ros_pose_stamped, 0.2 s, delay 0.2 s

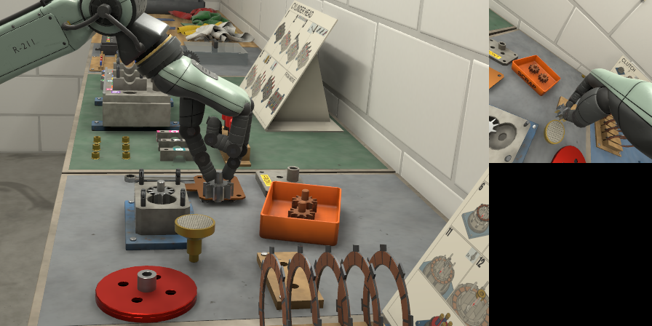R 611 123 135, 7 2 -100, 93 35 8, 0, tips 19 43 148, 22 69 150, 8 54 76, -14 52 68. Camera 911 -761 452, -27 91 -31, 95 30 5
pose: {position: {x: 0.6114, y: 0.1234, z: 0.1345}, orientation: {x: 0.569, y: 0.821, z: 0.031, w: 0.024}}
gripper: {position: 0.0000}
thumb: {thumb_x: 0.0193, thumb_y: 0.0433, thumb_z: 0.1484}
index: {index_x: 0.0216, index_y: 0.0686, index_z: 0.1502}
middle: {middle_x: 0.0083, middle_y: 0.0539, middle_z: 0.0762}
ring: {ring_x: -0.0136, ring_y: 0.0517, ring_z: 0.0677}

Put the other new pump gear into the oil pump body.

pose: {position: {x: 0.5252, y: 0.1640, z: 0.1346}, orientation: {x: 0.533, y: 0.845, z: 0.030, w: 0.019}}
gripper: {position: 0.0005}
thumb: {thumb_x: 0.0218, thumb_y: 0.0551, thumb_z: 0.1445}
index: {index_x: 0.0234, index_y: 0.0575, index_z: 0.1464}
middle: {middle_x: 0.0082, middle_y: 0.0532, middle_z: 0.0764}
ring: {ring_x: -0.0136, ring_y: 0.0521, ring_z: 0.0676}
